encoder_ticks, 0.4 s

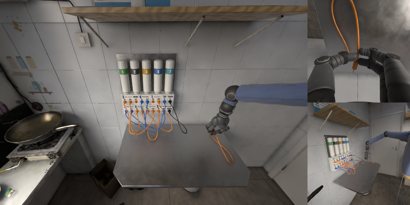R joints 108 46 -124 98 -63 5 43, 817 -364 131, 11 2 -99, -14 99 1, 0, tips 0 -14 159, 15 8 161, -15 8 160. Torso joints 713. Base. Head 7 31. Camera 146 4 772, 85 11 -51, 13 -99 -1
3279,2576,632,3164,1335,2107,2532,0,0,-14,159,15,8,161,-15,8,160,713,0,0,2048,2133,2398

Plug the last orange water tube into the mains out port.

3357,2642,650,3351,1281,2103,2624,1,0,-10,157,15,5,159,-15,5,158,713,0,0,2048,2132,2399
